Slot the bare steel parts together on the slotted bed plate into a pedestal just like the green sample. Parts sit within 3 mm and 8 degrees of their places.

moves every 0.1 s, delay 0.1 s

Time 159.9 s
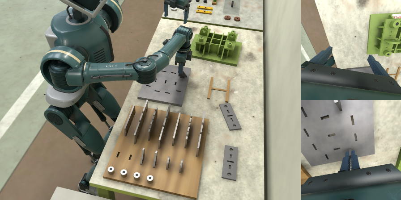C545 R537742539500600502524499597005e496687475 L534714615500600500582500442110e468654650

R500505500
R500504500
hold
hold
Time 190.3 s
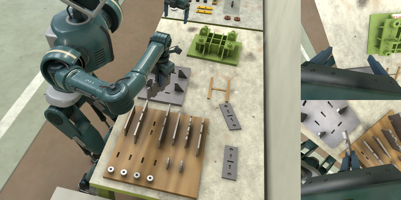C545 R511717490499600500571501429006e476671422 L534714615500600500582500442110e468654650

R508499537500519499500e519493530
R508499537500519500500e517493530
R508499538501518500500e516494532
R508499538501518500500e514495533
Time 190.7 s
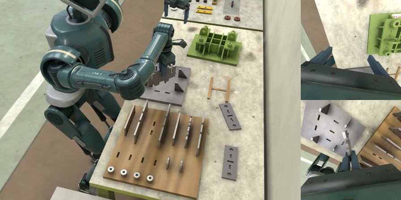C545 R514717506499600501548501412006e485668435 L535714615500600500582500442110e468654650

R508499537500518500500
R508499537500518500500
R508499538500518499500
R508499538500519499500
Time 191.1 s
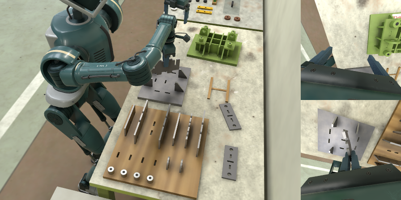C545 R518717521499600501526501403006e490666450 L535714615500600500582500442110e468654650

R508499537500519500500
R508501537500518500500
R507507537500518500500
R507515536501517500500
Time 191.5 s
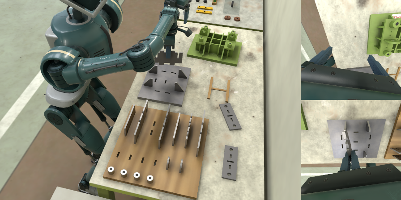C545 R521718539499600500494500400006e493665467 L535714615500600500582500442110e468654650

R506527528501513500500
R504536518500509499500
R502533508
R501523502500501500500
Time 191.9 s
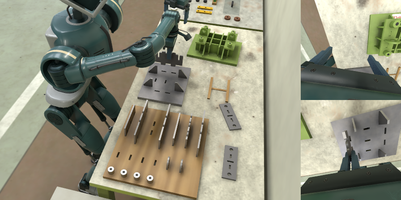C545 R524731550500600500476500403006e494671480 L535714615500600500582500442110e468654650

R500512499
R500505499
hold
R499499500
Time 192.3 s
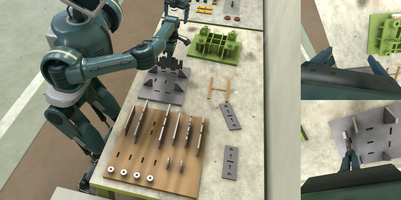C545 R524736550500600501476501403006e495675480 L535714615500600500582500442110e468654650

hold
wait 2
R501499499
R502501497
R502502496
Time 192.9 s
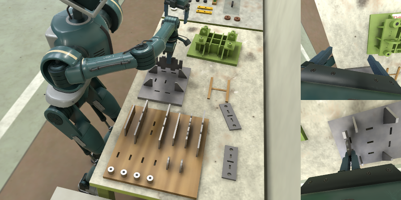C545 R523736550500600501476501403006e495675480 L535714615500600500582500442110e468654650

R501503496
R500503497
R500504498
R500504500
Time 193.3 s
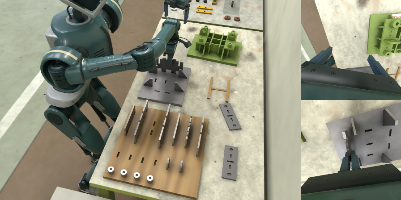C545 R524738549500600501476501403006e495675479 L535714615500600500582500442110e468654650

R500503501
R500501502
R501501503
R501501504
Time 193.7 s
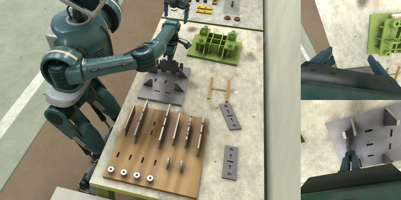C545 R524739549500600500476500403006e495676479 L534714615500600500582500442110e468654650

hold
R499501500501500500500
R499503499
R499504499
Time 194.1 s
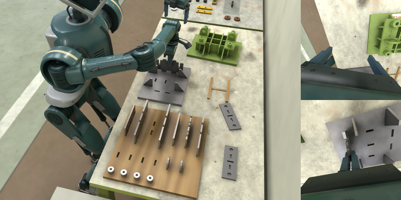C545 R524740549500600500476500403006e495677480 L534714615500600500582500442110e468654650

R500504499
R500504500
R500502500
hold
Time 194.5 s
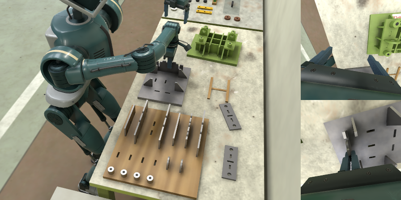C545 R524742549500600501476501403006e495678479 L534714615500600500582500442110e468654650

hold
R500501500500500501510
hold
hold
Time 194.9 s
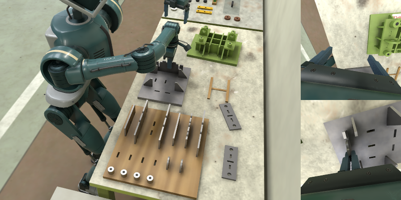C545 R524742549500600501476501403010e495678480 L534714615500600500582500442110e468654650

hold
R499494500500500500506
R500480500
R501466497500498500504
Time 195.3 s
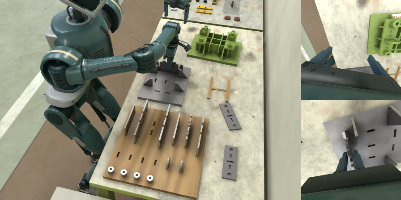C545 R524742549499600501476501403022e495678480 L534714615500600500582500442110e468654650

R502457490500495500500
R503459480500491500500
R504470469500487500500
R505483462500483500500
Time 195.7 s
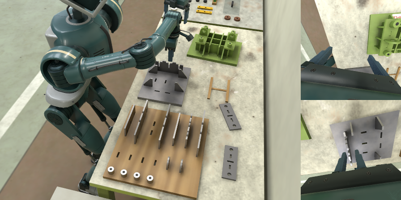C545 R525725545500600501483501401026e494669475 L534714615500600500582500442110e468654650

R506494460500482500500
R507499459500482500500
R507501460500482500500
R506501460500482500500
